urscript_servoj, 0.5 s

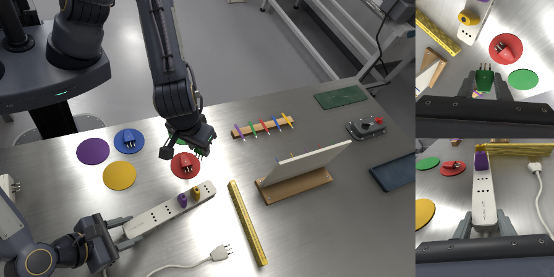R joints -8 84 -5 36 48 66 72, 658 93 875, -4 85 -53, 100 4 0, 44. L joints -2 39 -4 83 -46 60 -39, 565 318 968, 10 36 -93, -87 -42 -26, 35. Torso joints 535. Camera 849 43 1589, -40 41 -82, 50 85 19
servoj([-0.1366, 1.4722, -0.0864, 0.6207, 0.8392, 1.1552, 1.2629]) # right
rq_move(152) # right
servoj([-0.0382, 0.6855, -0.0670, 1.4412, -0.8045, 1.0440, -0.6796]) # left
rq_move(175) # left
set_torso([0.535])

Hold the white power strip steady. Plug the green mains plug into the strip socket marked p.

rq_move(175) # right
servoj([-0.1240, 0.9409, -0.0923, 1.0873, -0.9046, 1.3336, -0.9567]) # left
rq_move(198) # left
